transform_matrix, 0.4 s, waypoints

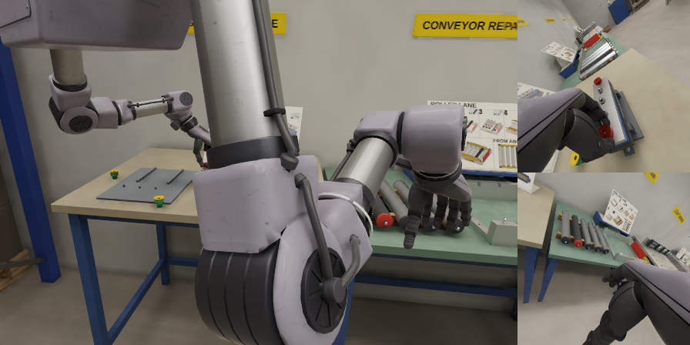R 400 -340 167, 0 0 -100, 100 0 0, 96, tips 15 -12 123, 26 105 124, 5 106 125, -16 106 122, -40 102 103. L 454 390 103, 0 2 -100, -76 65 1, 19, tips 16 -30 124, 22 -64 125, 5 -63 125, -12 -43 56, -28 -40 51. Base. Camera -161 -480 444, 67 66 -33, 71 -70 2
right matrix: -0.005 1.000 0.002 0.400 1.000 0.005 0.003 -0.340 0.003 0.002 -1.000 0.167; gripper: 0.096; thumb: 0.015 -0.012 0.123; index: 0.026 0.105 0.124; middle: 0.005 0.106 0.125; ring: -0.016 0.106 0.122; little: -0.040 0.102 0.103
left matrix: -0.651 -0.759 -0.001 0.454 -0.759 0.650 0.018 0.390 -0.013 0.012 -1.000 0.103; gripper: 0.019; thumb: 0.016 -0.030 0.124; index: 0.022 -0.064 0.125; middle: 0.005 -0.063 0.125; ring: -0.012 -0.043 0.056; little: -0.028 -0.040 0.051
base: 0.000 0.000 0.000

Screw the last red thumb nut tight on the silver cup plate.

left matrix: -0.998 0.058 0.003 0.454 0.058 0.998 0.002 0.390 -0.003 0.002 -1.000 0.104; gripper: 0.004; thumb: 0.016 -0.039 0.121; index: 0.022 -0.058 0.123; middle: 0.005 -0.058 0.123
base: 0.000 0.000 0.001
